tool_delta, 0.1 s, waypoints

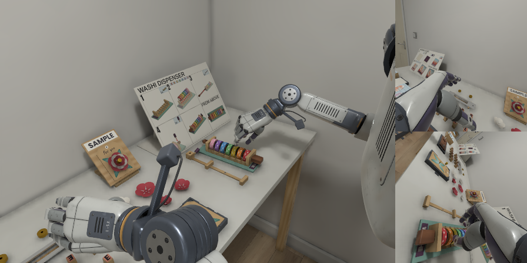R 144 505 796, -31 92 26, -88 -17 -45, 20, tips 15 23 124, 15 73 125, 6 43 75, -10 40 66, -21 39 60. L -191 344 340, -34 61 71, 93 30 18, 96, tips 15 12 123, 21 -106 124, 4 -106 125, -13 -107 122, -28 -104 102. Base. Camera 597, -2 50 87, 100 3 0

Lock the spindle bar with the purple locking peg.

R465535521507516536484t501508498i501489498m500500498r500500498l499500500 L501500499500500500500 B500500500
